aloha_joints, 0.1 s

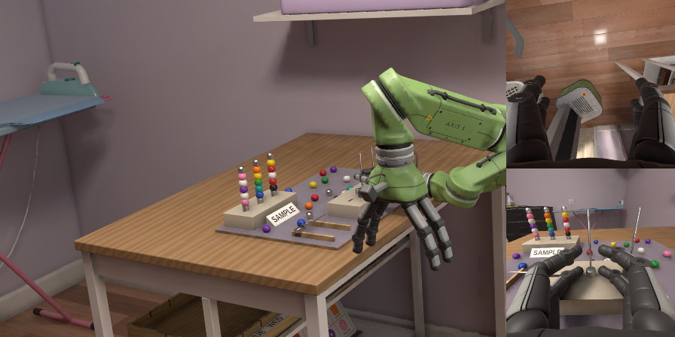R joints -18 -27 21 76 58 53 14, 517 -234 69, 91 -42 -3, -42 -91 -1, 22, tips 18 -19 147, 18 19 147, -18 20 147, -18 -20 146. L joints 36 -17 75 56 117 152 -132, 409 435 157, 0 0 -100, 84 -54 0, 126, tips 18 74 147, 18 -74 147, -18 -74 147, -18 74 147. Torso joints 691. Base. Camera 350 1729 676, 21 -94 -27, -98 -19 -11
[0.627, -0.300, 1.314, 0.975, 2.039, 2.648, -2.301, 1.00, 0.018, 0.074, 0.147, 0.018, -0.074, 0.147, -0.018, -0.074, 0.147, -0.018, 0.074, 0.147, -0.313, -0.465, 0.366, 1.321, 1.009, 0.922, 0.237, 0.18, 0.018, -0.019, 0.147, 0.018, 0.019, 0.147, -0.018, 0.020, 0.147, -0.018, -0.020, 0.146, 0.691, 0.000, 0.000, 0.000]

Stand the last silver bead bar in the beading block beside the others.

[0.628, -0.302, 1.316, 0.976, 2.039, 2.649, -2.302, 1.00, 0.018, 0.074, 0.147, 0.018, -0.074, 0.147, -0.018, -0.074, 0.147, -0.018, 0.074, 0.147, -0.391, -0.530, 0.415, 1.378, 1.110, 1.002, 0.129, 0.18, 0.018, -0.019, 0.147, 0.018, 0.020, 0.146, -0.018, 0.020, 0.147, -0.018, -0.020, 0.146, 0.691, 0.000, 0.000, 0.000]
